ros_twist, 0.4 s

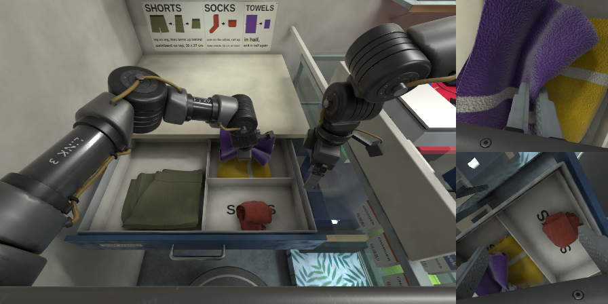R 410 -223 284, -1 0 -100, -93 36 1, 108. L 598 -68 125, 45 -11 -89, -89 2 -45, 8. Base. Head 0 52. Camera 126 0 707, 62 0 -78, 0 -100 0

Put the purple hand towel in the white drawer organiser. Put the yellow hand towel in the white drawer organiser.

right_twist: {linear: {x: 0.000, y: 0.000, z: 0.000}, angular: {x: 0.00, y: 0.00, z: 0.00}}
right_gripper: {position: 0.108}
left_twist: {linear: {x: -0.018, y: 0.000, z: -0.020}, angular: {x: 0.03, y: 0.00, z: 0.00}}
left_gripper: {position: 0.005}
cmd_vel: {linear: {x: 0.000, y: 0.000}, angular: {z: 0.000}}
head: {pan: 0.00, tilt: 0.00}
